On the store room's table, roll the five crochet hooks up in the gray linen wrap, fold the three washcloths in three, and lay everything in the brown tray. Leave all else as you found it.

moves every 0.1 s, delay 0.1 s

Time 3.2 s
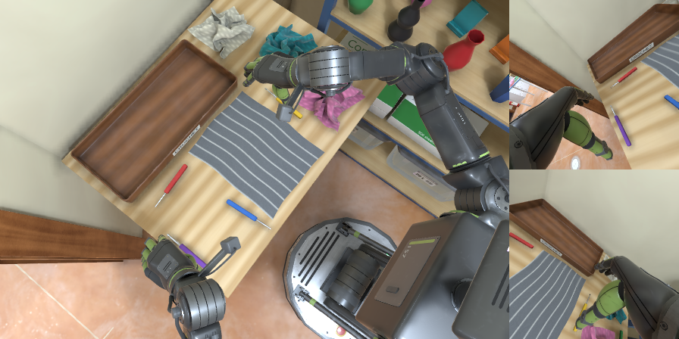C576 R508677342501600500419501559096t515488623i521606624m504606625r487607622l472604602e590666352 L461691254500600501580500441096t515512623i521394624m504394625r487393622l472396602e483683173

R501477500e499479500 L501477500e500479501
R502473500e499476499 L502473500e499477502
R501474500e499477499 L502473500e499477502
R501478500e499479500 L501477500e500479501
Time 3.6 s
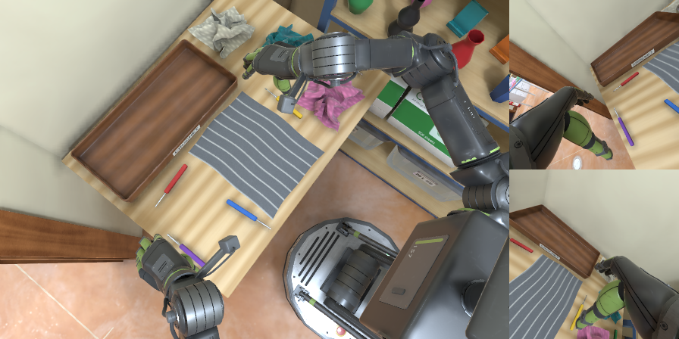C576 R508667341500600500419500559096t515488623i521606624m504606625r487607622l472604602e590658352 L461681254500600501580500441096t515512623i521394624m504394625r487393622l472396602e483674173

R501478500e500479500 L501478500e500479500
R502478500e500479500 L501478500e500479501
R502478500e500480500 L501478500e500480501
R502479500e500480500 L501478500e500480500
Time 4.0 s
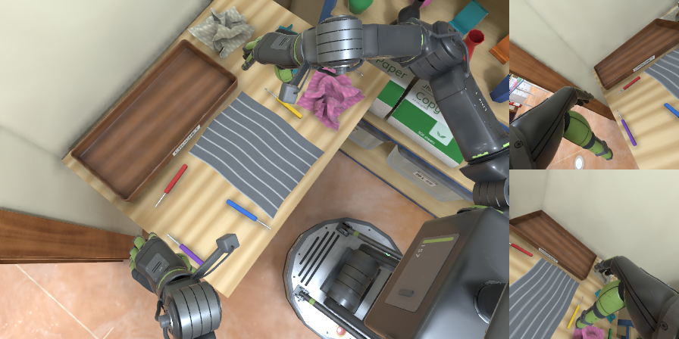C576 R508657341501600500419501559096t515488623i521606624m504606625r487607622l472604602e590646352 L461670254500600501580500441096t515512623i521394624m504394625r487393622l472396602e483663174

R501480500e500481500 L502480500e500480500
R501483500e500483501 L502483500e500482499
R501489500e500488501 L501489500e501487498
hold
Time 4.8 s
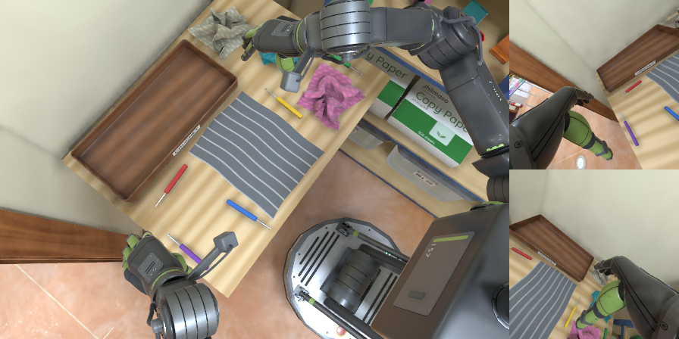C576 R508650342501600500419501559096t515488623i521606624m504606625r487607622l472604602e590639352 L461664254500600501580500441096t515512623i521394624m504394625r487393622l472396602e484655173

R506500504500503500500t500501500i500499500m500499500r500499500 L502499500500503500500t500499500i500501500m500501500r500501500
R510502509500506500500m500499500r500498500l500499501 L502500500500506500500m500501500r500502500l500501501
R514504513500508500500t500508502i500496501m500497500 L502502500500508500500t500493502i500504501m500503500
R515505514500509500500t500502501i500498501m500496500r500497500l500498501 L502503500500510500500t500498501i500502501m500503500r500503500l500502501
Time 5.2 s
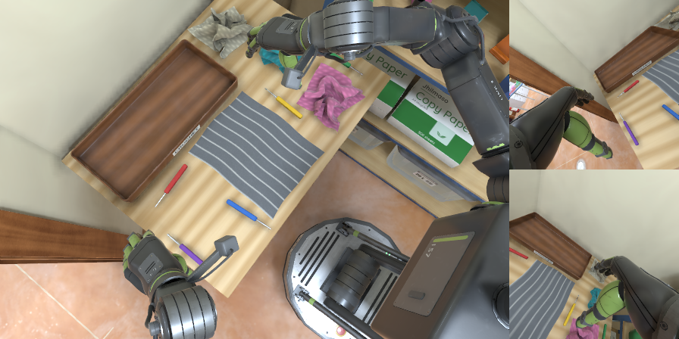C576 R511651344501600500423501564096t515489623i521604624m504606625r488605622l472604603e592639353 L461664254500600501577500436096t515511623i521396624m504395625r488395622l472396603e484656172

R517506515500510500500m500497500 L502504500500511500500
R518508517500512500500t500501500i500497500m500497500r500496500l500498501 L501504500500512501500t500499500i500502500m500500501r500503500l500502501
R519509518500513500500t500506501i500496501m500499500l500498501e516501506 L501506501500513500500t500494501i500504501m500501500
R520510519500513500500t500504500i500497500m500496500r500496500l500499501e519498506 L501508501500514500500t500496500i500503500m500505500r500504500
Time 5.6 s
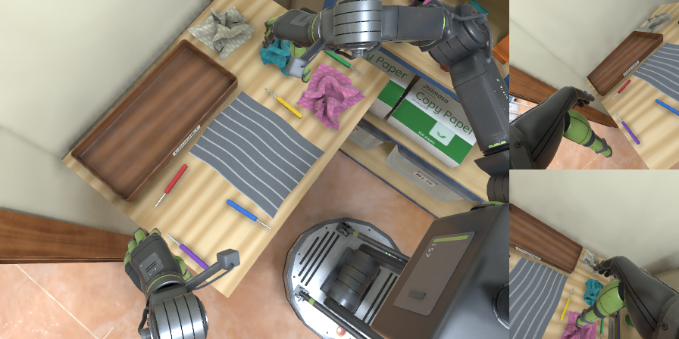C576 R517655351500600500434501575093t515493624i521600626m504602625r488601622l472602604e597641355 L461667254500600500565500424096t515508624i521399626m504397626r488398622l472398604e485657170

R521511520500514500500t500508501i500497501m500497500l500497502e521497506 L502509501500515500500t500492502i500503501m500502500l500502501
R522513521500515500500t500518502i500491501m500494500r500496500l500496502e520496505 L502510500500516500500t500480503i500510502m500505500r500504500l500504502
R523514521500516500500t500501499i500497499m500496500r500497500l500497501e519501505 L501511500500516500500t500500499i500503500m500504500r500503500
R523517521500516500500t500499499m500495500r500495500l500497501e515505504 L501513500500517500500t500506498r500505500l500505502
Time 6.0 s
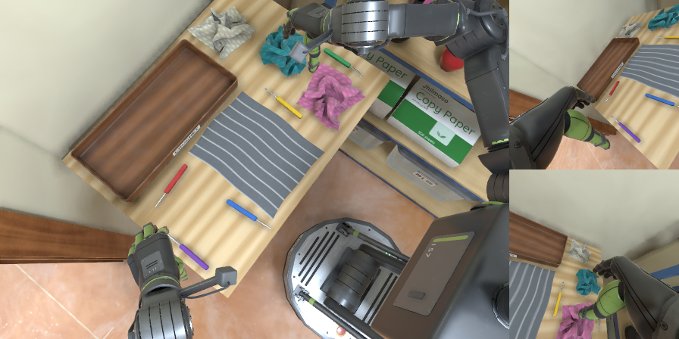C576 R527661361500600500455500589072t515507626i521592627m504596625r488597622l472597606e608640358 L461672254500600500543500410072t515492627i521407627m504402626r488402622l472402606e486660167

R523519521500517500500i500500499l501500500 L502514501500517500500t500511497i500497498m500504500
R523519522501517500500t500507500i500496500m500496500r500494500l501495502 L502516501500518500500t500501499i500500499m500505500r500505500l500504502
R523520522501517500500t501523499i500488501m500493500r500496500 L502516501501518500500i500503500
R523521522500518500500t500503500i500495500m500495500r500495500l500493503 L501517500501518500500t500496500i500504500m500505500r500505500l501505502
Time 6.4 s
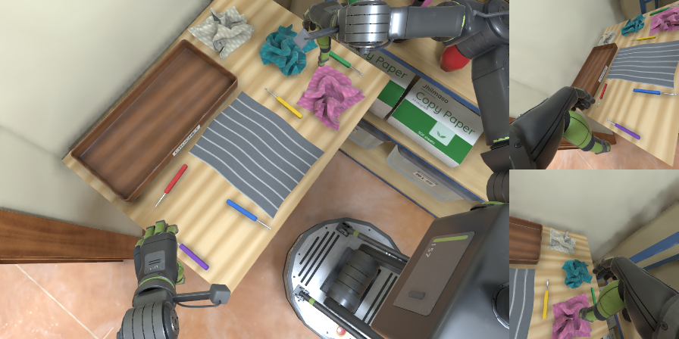C576 R536668369500600500475500597071t515505625i521591625m504592625r488592622l473594607e613643360 L462678255500600500521500402080t515501625i521406625m504407625r488407621l472406607e486663167

R522522521500518500500t500500499i500498500m500498500e513506502 L501519500500518500500t500496500i500504500m500505500r500504500l501503501
R521523520500517500500t500504499i500494499m500494500r500495500l500494501 L502520500500518500500t500496500i500503500m500505500r500505500l500503501
R521523520500517500500t500499500i500497500m500496500r500496500 L501521500500518500500t500496500i500504500m500505500r500504500l500504501
R521524519500517500500t500507500i500496500r500494500l500495500 L501521500500518500500t500491500i500504500m500505500r500505500l500506500
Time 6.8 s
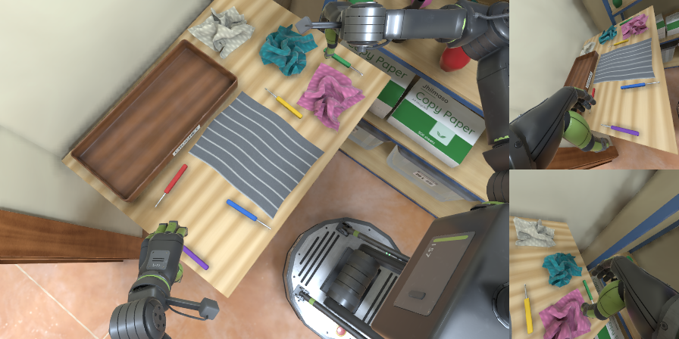C576 R546680379500600500504500600053t515515624i521582625m504584625r488586622l473586609e620647361 L462688255500600501491501400069t515496625i521411626m504414625r488413621l472411609e487668168

R520525518500517500500t500498500i500499500m500497500 L501520500500517500500t500496500i500504500m500505500r500505500l500505500
R519525516500516500500t500508499i500495500m500498500r500495500l500496500 L501520499500517500500t500492500i500504500m500505500r500505500l500504500
R518526516500516500500t499500500i500496500m500496500 L501521499500516500500t500497500i500504500m500505500r500504500l500503500
R516526514500515500500t500508499i500495499r500495500l500496500 L501521500500514500500t500497500i500504500m500505500r500505500l500505500
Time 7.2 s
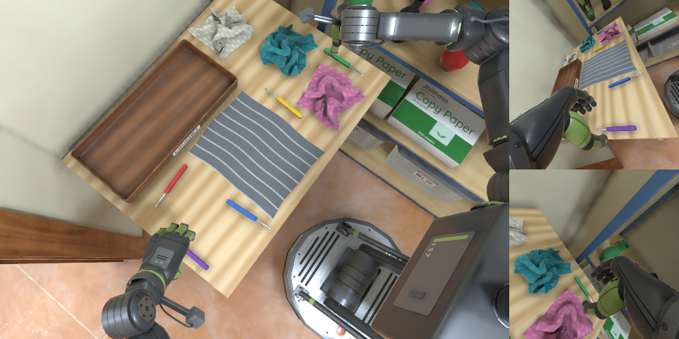C576 R554691387500600500528500596047t515518624i521579626m504582625r488580622l473581609e623652361 L462697255500600501467501406055t515488625i521416626m504420626r488419621l473417609e487672172

R515526513500514500500t501520496i500489498m500493499 L501521500500513500500t500497500i500504500m500504500
R514526512500513500500t500502500i500496500m500495500r500496500l500496500 L501521500500513500500t500496500i500505500m500505500r500505500l500504500
R513525511500512500500m500495500r500497500 L501521499500511500500t500496500i500505500m500503500l500503500
R512523510501511500500t500498501i500499501m500499500r500496500l500496500 L501520499500510500500t500496500i500505500m500504500r500504500l500504500
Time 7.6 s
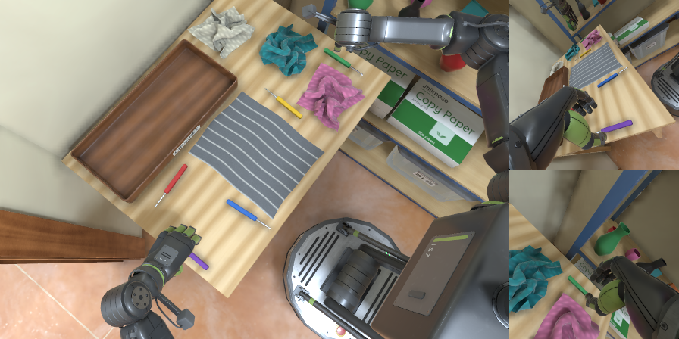C576 R559703392500600500547500588035t515524623i521573625m504576625r488576622l473577609e624656361 L462707255500600501450501413046t515485625i521421626m504425626r488424622l472422609e487676175

R510521509501510500500t501510498i500495499m500498499 L500518499500509500500t500496500i500506500
R509519507500509500500t500501500i500499500m500499500r500497500l500497500 L500516500500508500500t500495500i500506500m500503500r500503500l500503500e499501507
R507516506500507500500t500506499i500496499m500496500 L501514500500507500500t500495500e499501506
R506513504500506500500t499493502i500502501m500497501 L501511499500505501500t500491498i500504499m500503499e500503505
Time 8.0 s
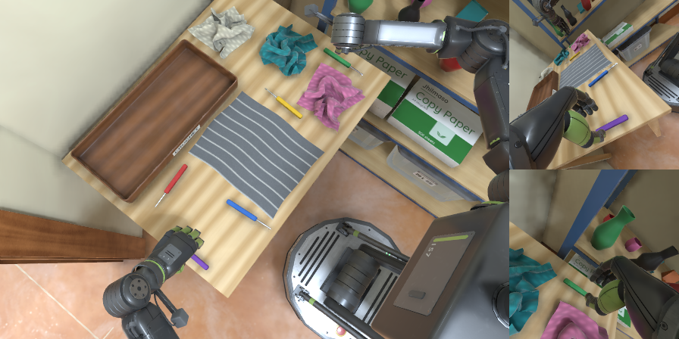C576 R563712396500600500558500581029t515528623i521570625m504573625r488572622l473574609e624659361 L462714256501600501440501420036t515480625i521428626m504428625r488428622l472426609e487677178

R504507502500504500500 L501507499500503500500t500499500i500501500m500501500
L500501499500501500500t499500500m500499500
R501499499t500497500 Li500499500m500499500
Lt500501500
hold
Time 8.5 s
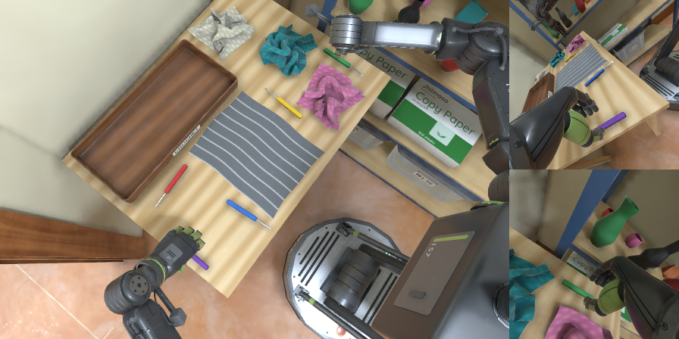C576 R564714397500600500561500579034t515522624i521571626m504571625r488572622l473574609e624660360 L462716256500600500438500422034t515478624i521429625m504429625r488428622l472426609e487678179

hold
R501498499 L501498499
L501498498
hold
R500498499
hold
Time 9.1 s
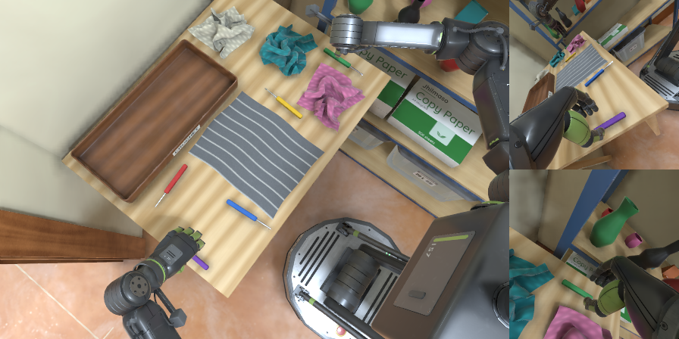C576 R564714397500600500561500579034t515522624i521571626m504571625r488572622l473574609e624660360 L462716255500600500438500422034t515478624i521429625m504429625r488428622l472426609e487678178

hold
R501502499i500499500 L501501499
R501505500r500499500l500499500 L500503498t500499500r500501500l500501500
R501508500500499500500t501505499i500497499m500498499 L500506497500501500500t500494499i500502500m500501500
R500509501t501500500i500499500m500499500r500498500l500498500 L500507497t500498500m500502500r500502500l500502500
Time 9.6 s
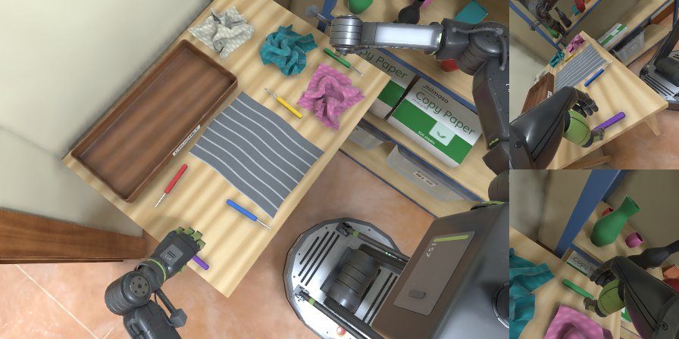C576 R564715397500600500561500579033t515522624i521571626m504571625r488571622l473573609e624661360 L461717255500600500438500422033t515477624i521429625m504429625r488429621l472427609e487678178

R501510501t501505499i500497499m500498499 L500509498t500494499i500503500
R501511500t501510498i500494499m500497499 L500510498t500502500i500499500m500499500
R500512500t501516496i500491498m500496499 L500511498i500499500m499500500
R500512500t499497501i500502501m500501501 L500510498t500503501i500499500
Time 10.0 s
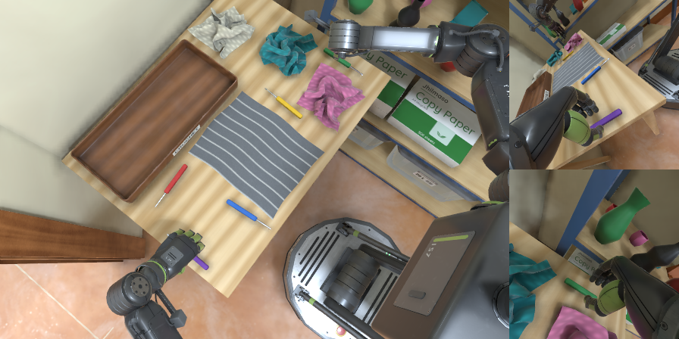C576 R564720397500600500560500580025t516528623i521567625m504569624r488570622l472572609e624662360 L461721254500600500437500422027t515473624i521431625m504430625r488430621l472428609e487679178

R501511499m500502501 L500509499m500501500
R501510499t499489503 L501508499
R501508500 L501507499
R501506500 L501505499
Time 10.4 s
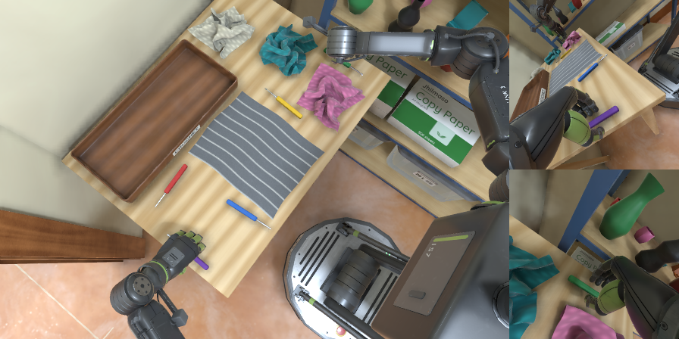C576 R564725398500600500560500580029t515525624i521569626m504569625r488569622l472572609e623664360 L461726254500600500437500422031t515476625i521430625m504431625r488430621l472428609e488681178

R501503499
L500500499
hold
hold
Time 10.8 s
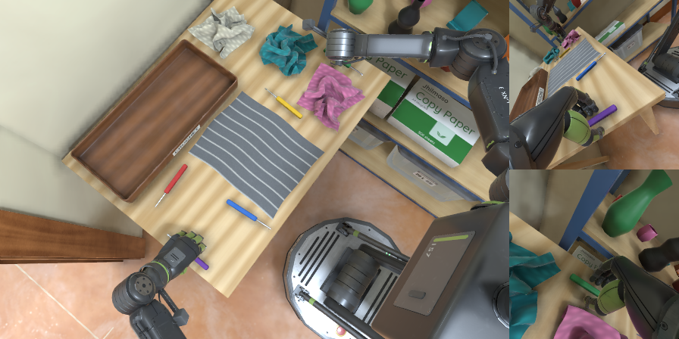C576 R564727398500600500560500580029t515525624i521569626m504569625r488569622l472572609e623665360 L461727254500600500437500422031t515476625i521430625m504431625r488430621l472428609e488682178

R501500499t500502500i500499500r500498500l500498500 L501500500t500499500r500502500l500502500
R500502499t500506499i500497499m500499500r500496500l500496500 L501501500t500494499i500502500m500501500r500504500l500504500
R500502500t500503500i500497500m500496500 L501502500t501490498i500504500m500502500
R500501500t500504500i500498500m500499500 L501503500t501487497i500505499m500503499
Rt500506498i500497499m500499499 Lt501487497i500505499
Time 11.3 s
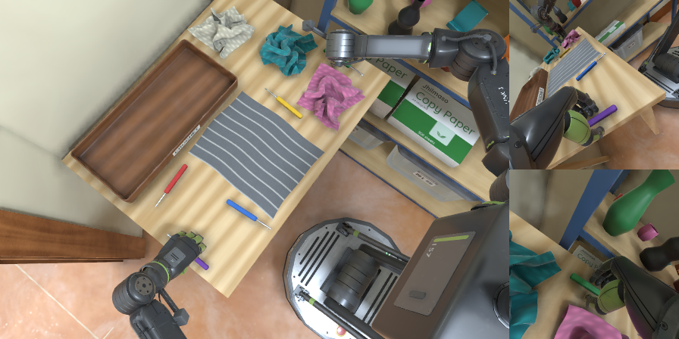C576 R564728398500600500560500580024t515529624i521567625m504568625r488566622l472569609e623665360 L461727254500600500437500422029t515475624i521431625m504431625r488434621l472431609e488682178

Rt501511497i500494498m500498499r500496500l500496500 Li500504499m500502500r500502500l500503500
L500502498t500496499i500503500m500502500r500503500
Rl500496500
Ri500498500 Lt500498500i500503500m500502500r500502500l500502500
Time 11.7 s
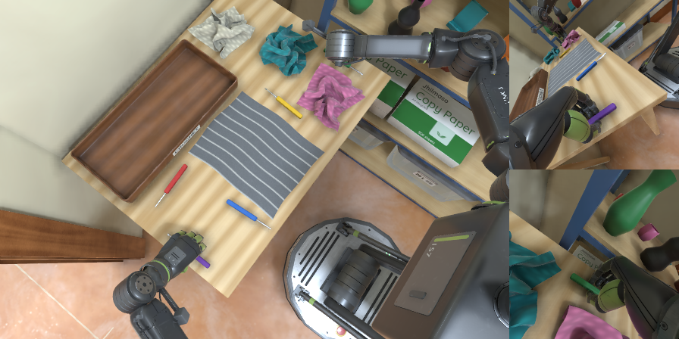C576 R564728398500600500560500580012t516537622i521562624m504566624r488563622l472565609e623665360 L461727255501600501437501422013t516463622i521435624m504434624r488436621l472434609e488682179

Ri500497500m500499500 Lr500502500
Rr500499500 Lt500497500i500504499m500502500l500502500
Rt500503499m500499500r500498500l500499500 Lr500502500
Rt500504499i500496499m500499500 Lt500497499i500505499m500502500l500502500
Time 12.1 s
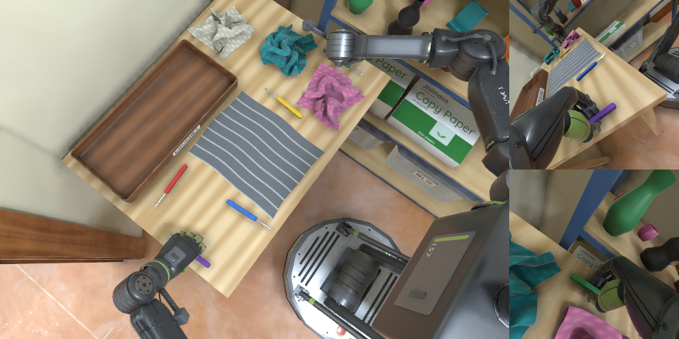C576 R564728398500600500560500580011t516537622i521562624m504564624r488562622l472563609e623665360 L461727255501600501437501422011t516462622i521436625m504436624r488438622l472436609e488682179

Lt500496499r500502500
Rm500499500r500498499
Rl500499500 Lm500502500
R501498499t500505499 L500501498t500495499r500502499l500501500
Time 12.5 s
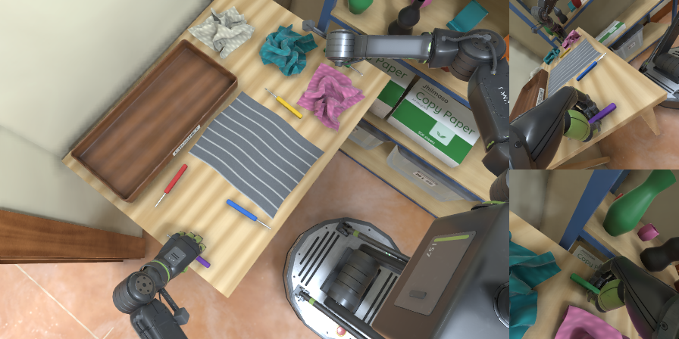C576 R564728398500600500560500580010t516537622i521561624m504564624r488561622l472562609e623665360 L461727255501600501437501422010t516462622i521437625m504437625r488439622l472438609e488682179

R501492499m500499500 L500495498
R500485499r500499500 L500487498i500504499
R500480499i500495499l500499500 L501478499t500494498i500505499m500502499r500501500l500501500
R501477498500499500500m500499500 L502474500500499500500
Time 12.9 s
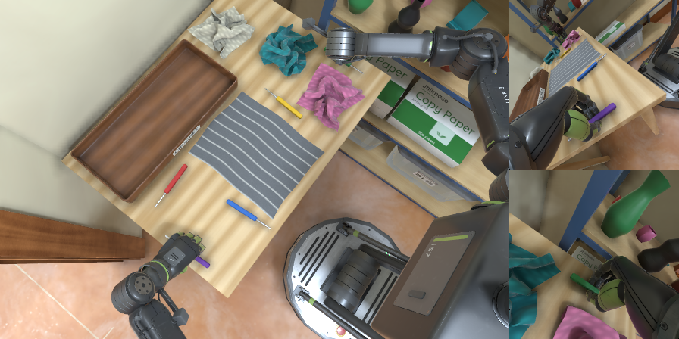C576 R564725398500600500560500580010t516537623i521561624m504563624r488561621l472561609e623664360 L461725254500600500437500422010t516462623i521437625m504438625r488440621l472439609e488681178

R500474497500498500500t500506499 L505473504500494500500
R498473496500497500500t500506498 L507474509500490500500t500493498
R496472493500494500500t500507498m500499500 L509479512500487500500
R494473490500491500500i499495499l500499500 L511486513500485500500l501501500
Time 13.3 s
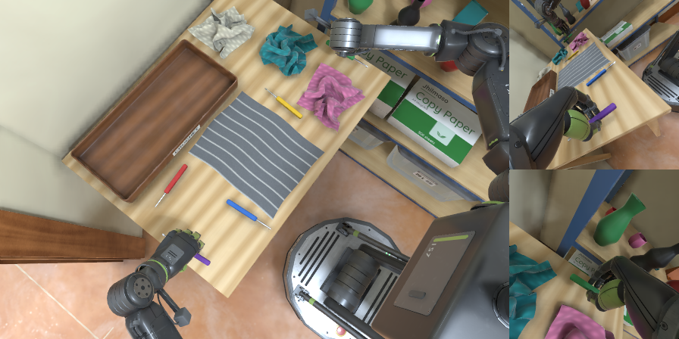C576 R563714397500600500557500582009t516537623i521561625m504562624r488561622l472561609e625659361 L463713257500600500445500416009t516462623i521437625m504438625r488439622l472440609e487678177

R493478489500489500500 L513492515500485500500
R493485489500487500500i499494498 L515496517500484500500e500499497
R493490489500485500500m500498500 L518499521500483500500
R493492489500485500500 L520499523500482501500
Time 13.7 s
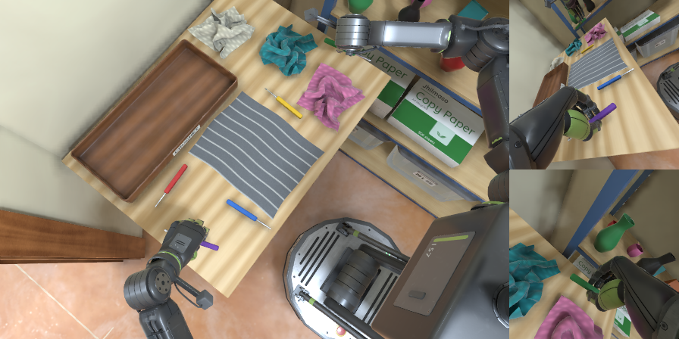C576 R560706392500600500542500591009t516537623i520561625m504562624r488561622l472560609e627657361 L469711264500600500466500406009t516462623i521437625m504438625r488439622l473441609e487678175

R493492489500485500500 L522498525501482501500
R493493489500484500500t500507498 L524498526501482500500
R493494489500484500500 L526499527500481500500
R494494490500484500500 L527499528500480500500
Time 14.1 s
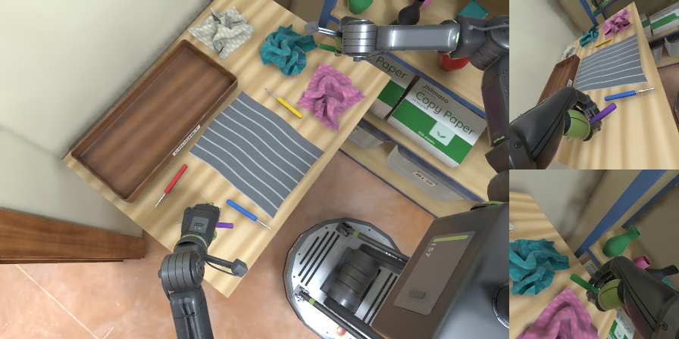C576 R557703388500600500523500597009t515537623i520561625m504561625r488561622l472560609e629656361 L477710274500600500489500401009t516462623i521437625m504438625r488439622l473441609e487679178

R495495491500484500500 L529499529501481500500
R495495491500483501500 L529498529501481500500
R494496491500483501500 L529498529500481500500
R495496492500484500500 L528499529500481501500
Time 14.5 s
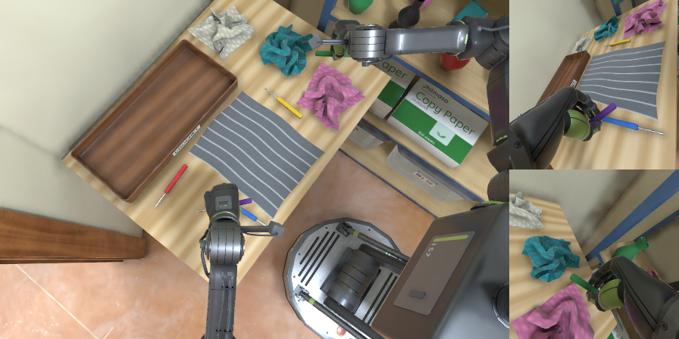C576 R554701384500600500495500600009t515537623i520561625m504561625r488561622l472560609e634655360 L490710288500600500521500402009t516462623i521437625m504438625r488439622l473441609e487683193

R495497492500485500500 L527499528500481501500
R496497492500485500500 L526499526500482500500
R497497493500485500500 L524499524500483500500
R496497493500486500500 L522499522500483500500
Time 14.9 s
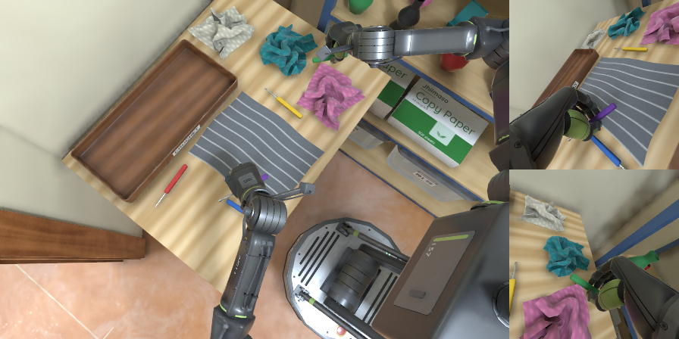C576 R552701381500600500472500596009t515537623i520561625m504561625r488561622l472560609e637655360 L502710300500600500546500411009t516462623i521437625m504438625r488439622l473441609e491686210

R497498493500486500500 L520499520501484500500
R497498494500487501500 L518501518501485501500
R497498495500488501500 L515505516500486501500
R497498495500489500500 L514509514500487500500t500492497m500502500
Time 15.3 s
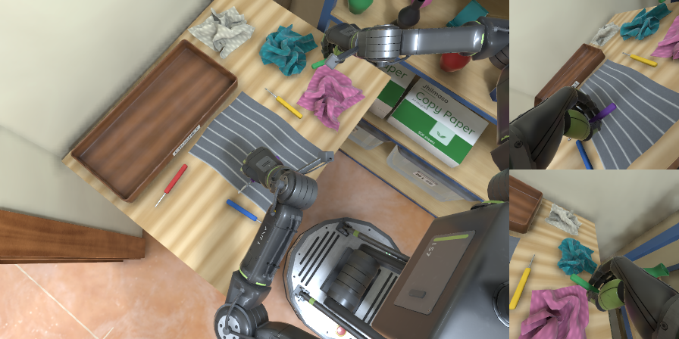C576 R551700379500600500454500589009t515537623i520561625m504561625r488561622l472560609e640655359 L510711309500600500565500424009t516462623i521437625m504438625r488439622l473441609e497688224

R498499495500490500500 L512513512500488500500e514504520
R498499495501491500500 L511515511500490500500e513504517
R499498496501492500500 L509513509500491500500
R499499496500493500500t501508498l501499500 L508510507500493500500
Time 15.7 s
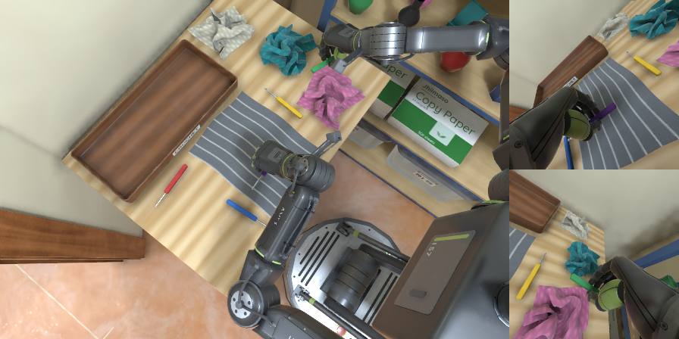C576 R550700378500600500441500581009t515537623i520561625m504561625r488561622l472560609e642655359 L515717315500600500577500436009t516461623i521437625m504438625r488439622l473441609e503690232

L505505503500496501500
hold
hold
Rt500509497i500493498
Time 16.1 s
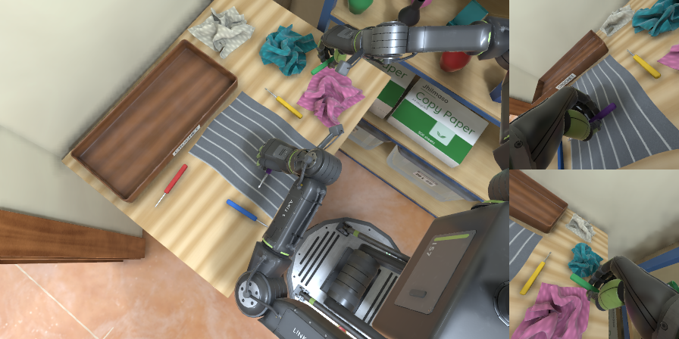C576 R549700377500600500438500578009t516537623i520561625m504561625r488561622l473559609e642655359 L517719316499600500581500441009t516461623i521437625m504438625r488439622l473441609e504691234

hold
hold
L500502499501501500500
L500505499501502500500
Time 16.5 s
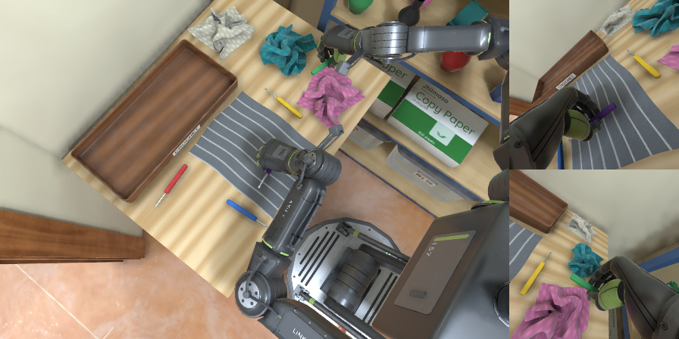C576 R549700377500600500438500578009t515537623i521561625m504561625r488561622l473559609e642655359 L517719316499600500580500440009t516461623i521437625m504438625r488439622l473441609e504691233

L500507498500503500500
L500508497500504500500
L500510497500504499500
L500510498500504500500
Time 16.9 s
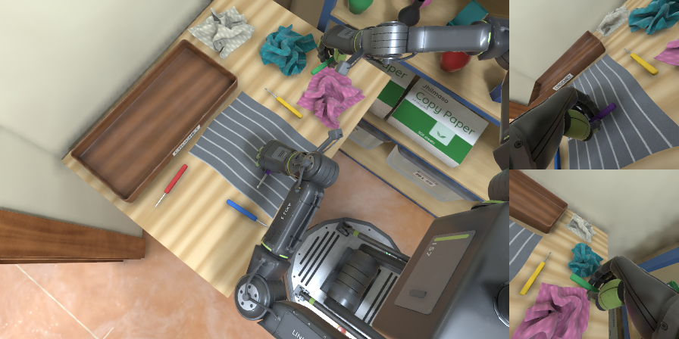C576 R549700377500600500438500578009t515537623i521561625m504561625r488561622l473559609e642655359 L516723316500600500577500437009t516461623i521437625m504438625r488439622l473441609e504693231

L500508498500504500500
L500505498500503500500
L500502499
L500500499
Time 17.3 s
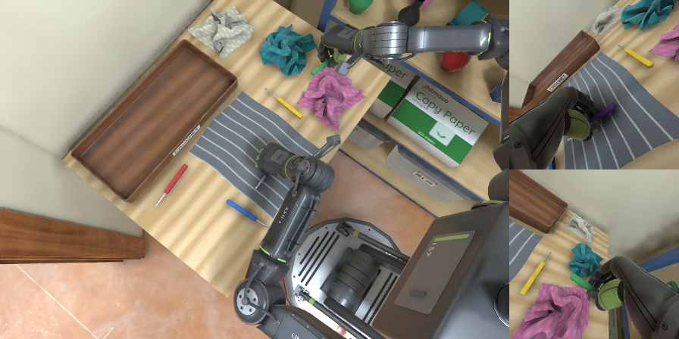C576 R549700377500600500438500578009t515537623i521561625m504561625r488561622l473559609e642655359 L516726316500600500574500433009t516461623i521437625m504438625r488439622l473441609e504694230

hold
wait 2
Lt500494498i499504499
Lt500498500i500501500m500501500r500501500
Lt500501500i500499500m500499500r500499500l500499500
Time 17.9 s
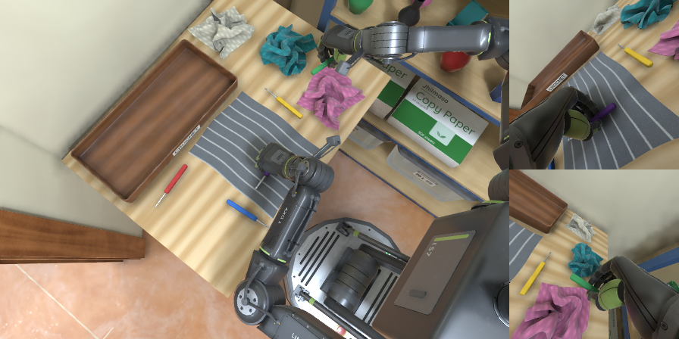C576 R549700377500600500438500578009t515537623i521561625m504561625r488561622l473559609e642655359 L516726316500600500574500433009t516462623i521437625m504438625r488439622l473441609e504694230

Lt500503500i501497500m500496500r500496500l500496500
Lt500504500i500495500m500495500r500494500l500495500
Rr500500501 Lt500504500
Lt500506501i500499500r500496500l500493500
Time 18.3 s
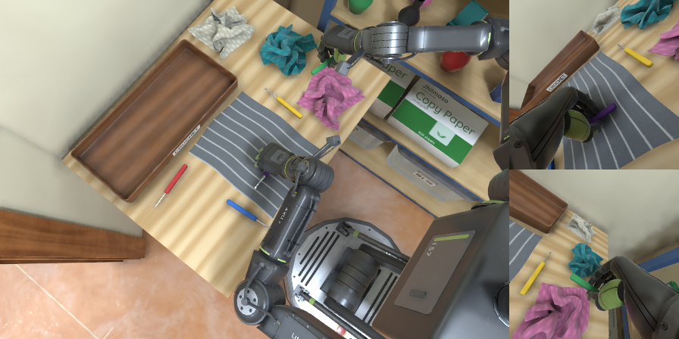C576 R549700377500600500438500578009t515537623i521561625m504561625r488561622l473559609e642655359 L516726316500600500574500433017t516465623i521433625m504434625r488435622l473437609e504694230

Lt499506501i500501500
Rt501509497r500497499 Lt499507501i500501500m500499500r500498500l500494500
L500496499i500499500
L500494499
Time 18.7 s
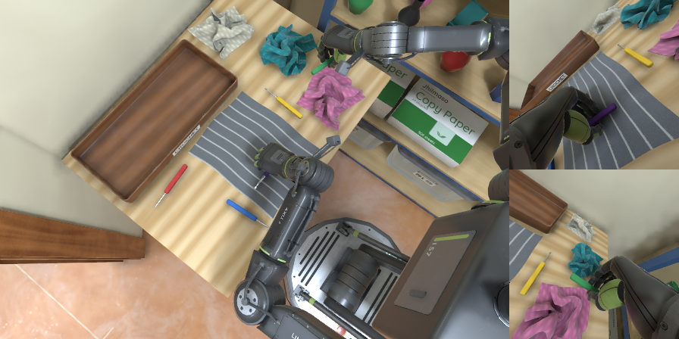C576 R549700377500600500438500578009t515537623i521561625m504561625r487561623l473559609e642655359 L516726316500600500574500433024t515472624i521433625m504432625r488432622l473430609e504694230

L500495499t500502500
hold
hold
hold
R497498495500499500500 L500491498t500501500m500499500r500499500
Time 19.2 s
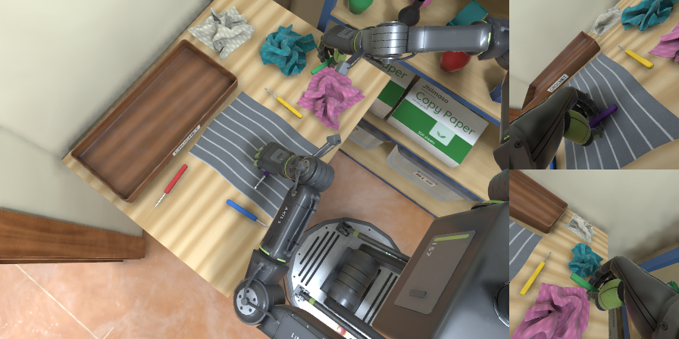C576 R549700377500600500438500578009t516537623i521561625m504561625r487560622l473559609e642655359 L516725316500600500574500433028t515474624i521432625m504432626r488431622l473429609e503693230

R494498490500498500500 L499483497i500499500l500499500
R492499487500497500500 L498478496t500501500
R492499486500497500500 L497478494500501500500
R491499483500497500500 L494480491500505500500e489489493
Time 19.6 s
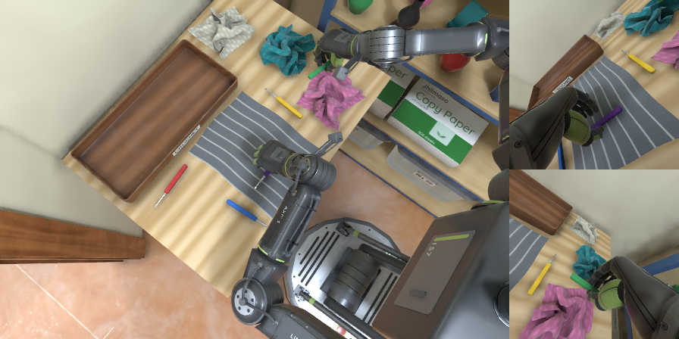C576 R546701373500600500435500576009t516537623i521561625m504561625r487560622l473559609e640655360 L515717315500600500574500433029t515475624i521431625m504431626r488431622l473428609e502690230

R489499482500497500500 L492484487500510500500
R488500480500496500500 L491489485500513500500
R487501479500496500500 L491492486500514500500
R487501478500497500500e485497502 L492494487500515499500
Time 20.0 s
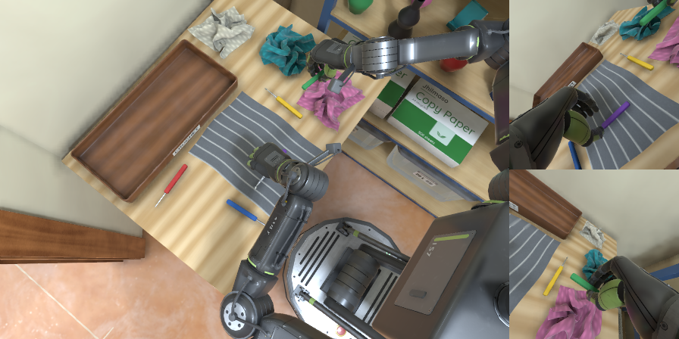C576 R541701365500600500431500572009t516537623i521561625m504561625r487560622l473559609e635656360 L512712310499600500561500421030t515475624i521431625m504431626r488431622l473428609e496687223

R487501477500497500500e485497502 L492495488500515499500
R486500476500497500500e481502501 L492496487500516500500
R486501475500497500500e482504501 L492496486500517500500
R486503474500497500500 L491496486501517500500
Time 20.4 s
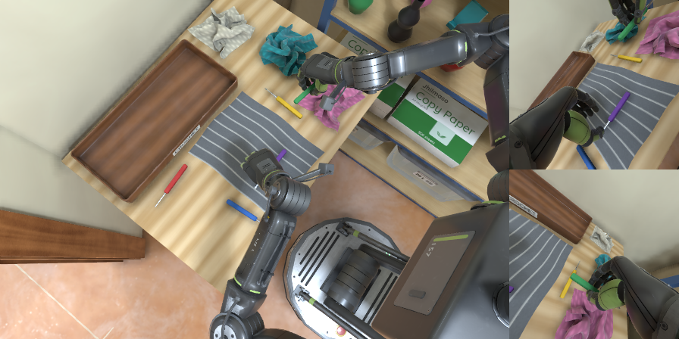C576 R535702355500600500428500569009t516537623i521561625m504561625r487560622l473559609e627656361 L508711304499600500541500409030t515475624i521431625m504431626r488431622l473428609e491686213

R487505474500497500500 L491498486500517499500
R487505474 L491498486500518499500
R487506474500498500500 L491498486500518500500
R487507474500498500500 L491500485500517500500
